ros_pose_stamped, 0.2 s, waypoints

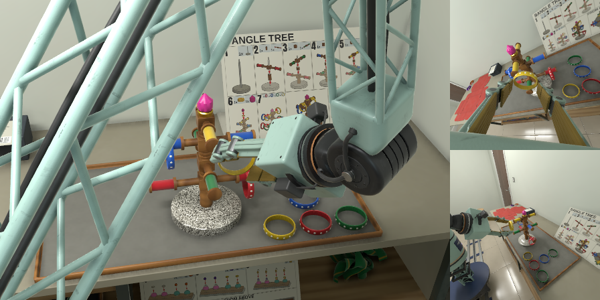R 553 -378 1055, 75 33 -57, -9 -80 -59, 71. Camera -222 -197 1642, 80 -16 -57, -19 -98 1
pose: {position: {x: 0.5535, y: -0.3780, z: 1.0548}, orientation: {x: -0.868, y: 0.170, z: -0.383, w: 0.267}}
gripper: {position: 0.0712}

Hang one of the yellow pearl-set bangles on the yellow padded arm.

pose: {position: {x: 0.5597, y: -0.3503, z: 1.0558}, orientation: {x: -0.859, y: 0.134, z: -0.415, w: 0.269}}
gripper: {position: 0.0614}
